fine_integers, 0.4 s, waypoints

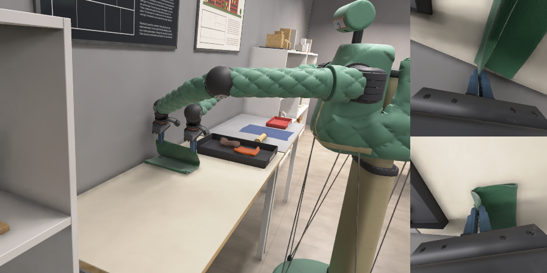R 746 -15 111, -3 -28 -96, 33 90 -27, 6. L 933 -90 112, 7 -33 -94, 28 91 -30, 5. Base. Camera 557 1484 618, 9 -96 -28, -99 -11 8
74550,-1546,11135,5226,30450,-4440,619,93257,-8972,11165,4030,29629,-4872,483,0,0,0

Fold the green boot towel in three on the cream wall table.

76540,4110,7167,5114,30068,-7306,582,95342,-3383,7111,3521,29362,-7928,490,-1,3,3
